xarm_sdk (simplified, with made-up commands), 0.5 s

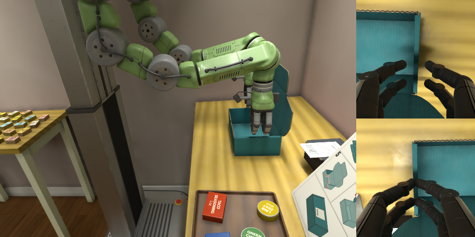R 526 -127 110, 0 0 -100, 0 100 0, 0, tips 19 -6 147, 18 7 147, -18 4 147, -18 -8 147. L 541 123 105, 1 0 -100, 0 100 0, 30, tips 18 22 147, 18 -23 147, -18 -23 147, -18 24 147. Base. Camera 366 -829 521, -15 88 -44, 99 12 -10
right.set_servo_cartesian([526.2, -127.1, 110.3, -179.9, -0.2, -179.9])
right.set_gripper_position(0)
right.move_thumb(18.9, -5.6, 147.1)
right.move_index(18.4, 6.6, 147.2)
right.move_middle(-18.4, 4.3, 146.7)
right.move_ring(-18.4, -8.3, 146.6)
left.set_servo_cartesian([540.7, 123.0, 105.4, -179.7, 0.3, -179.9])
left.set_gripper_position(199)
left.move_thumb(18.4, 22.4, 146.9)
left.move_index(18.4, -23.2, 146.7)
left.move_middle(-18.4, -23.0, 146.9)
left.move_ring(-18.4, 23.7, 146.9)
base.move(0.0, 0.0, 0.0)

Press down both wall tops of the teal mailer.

right.set_servo_cartesian([521.8, -128.8, 101.6, -179.9, -0.2, -179.9])
right.move_thumb(18.9, -2.6, 145.1)
right.move_index(18.4, -0.4, 144.6)
right.move_middle(-18.4, -0.7, 144.7)
right.move_ring(-18.4, -3.5, 144.8)
left.set_servo_cartesian([523.1, 126.1, 101.5, -180.1, -0.1, -179.9])
left.set_gripper_position(66)
left.move_thumb(18.4, 10.7, 146.9)
left.move_index(18.4, -13.7, 146.7)
left.move_middle(-18.4, -11.7, 146.9)
left.move_ring(-18.4, 12.9, 146.9)
base.move(0.1, 0.0, 0.0)
